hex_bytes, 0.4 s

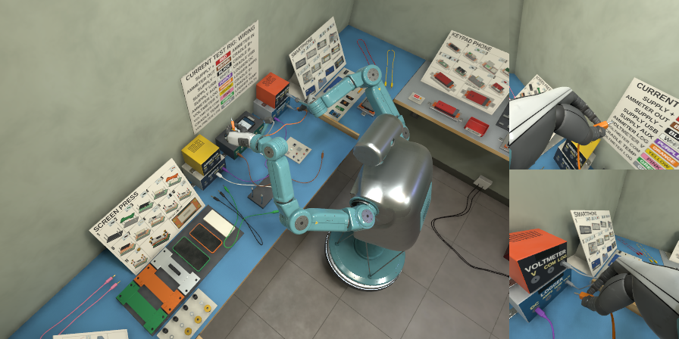R 224 1309 1184, -43 87 24, 50 1 87, 0, tips 17 35 125, 16 55 126, 7 45 62. L -87 1015 828, -24 41 88, 97 0 26, 0, tips 16 -36 124, 16 -56 125, 7 -45 62. Base. Camera 1474, -1 85 53, 100 1 0

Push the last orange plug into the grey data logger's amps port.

89182D92D7DC8D5839FFA7F47AF8217EA85B82A8008008006DB6F19479F471771EFFF80484A8167F87BD821800800800800800800
